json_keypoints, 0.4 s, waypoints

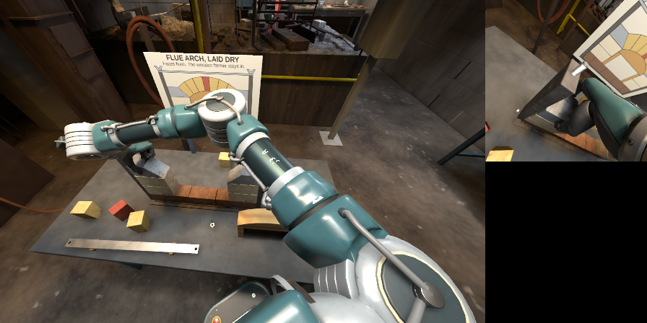R 627 90 239, -1 -1 -100, 82 -57 -1, 51, tips 15 13 125, 24 79 125, 7 79 125, -10 43 56, -22 42 51. Base. Camera 124 -38 683, 58 -32 -75, -48 -88 0
{"arm": {"points": [628.4, 90.7, 359.0, 597.9, 110.0, 239.2, 655.7, 69.6, 238.8], "thumb": [15.3, 13.2, 124.6], "index": [24.5, 78.7, 125.4], "middle": [7.1, 79.0, 125.3], "ring": [-10.3, 42.7, 55.7], "little": [-22.0, 42.1, 51.2]}, "base": [0.0, 0.0, 0.000]}

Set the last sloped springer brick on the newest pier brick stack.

{"arm": {"points": [628.2, 90.6, 358.7, 596.2, 111.1, 239.0, 657.1, 68.5, 238.5], "thumb": [15.2, 11.0, 124.8], "index": [24.5, 81.2, 125.6], "middle": [6.9, 81.4, 125.6], "ring": [-10.4, 43.0, 55.3], "little": [-21.5, 41.6, 51.6]}, "base": [-0.1, 0.1, 0.000]}
